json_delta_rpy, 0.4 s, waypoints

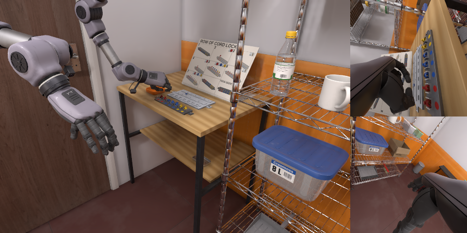R 167 -270 969, 0 0 -100, 100 0 0, 96, tips 15 -12 123, 26 105 124, 5 106 125, -16 106 122, -40 102 103. L 88 369 864, 11 70 -71, -97 -8 -23, 3, tips 15 -33 108, 22 -59 109, 5 -44 74, -11 -40 66, -27 -38 59. Base. Camera 528 -640 1273, -32 83 -45, 94 35 -1

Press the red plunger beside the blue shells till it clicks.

{"right": {"position": {"x": -0.1, "y": -0.2, "z": -0.2}, "rotation": {"roll": 0.4, "pitch": -0.2, "yaw": 0.0}, "thumb": {"thumb_x": 0.0, "thumb_y": 0.1, "thumb_z": 0.0}, "index": {"index_x": 0.0, "index_y": -0.1, "index_z": 0.0}, "ring": {"ring_x": 0.0, "ring_y": -0.1, "ring_z": 0.0}}, "left": {"position": {"x": -5.1, "y": -3.7, "z": 3.3}, "rotation": {"roll": -19.4, "pitch": -2.4, "yaw": 20.8}, "thumb": {"thumb_x": -0.2, "thumb_y": -0.6, "thumb_z": 0.0}, "index": {"index_x": 0.5, "index_y": 0.3, "index_z": 0.9}, "middle": {"middle_x": 0.0, "middle_y": 0.0, "middle_z": 0.1}, "ring": {"ring_x": -0.2, "ring_y": 0.1, "ring_z": -0.1}, "little": {"little_x": -0.3, "little_y": 0.2, "little_z": -0.4}}, "base": {"forward": 0.3, "left": -0.4, "turn_left": 0.0}}
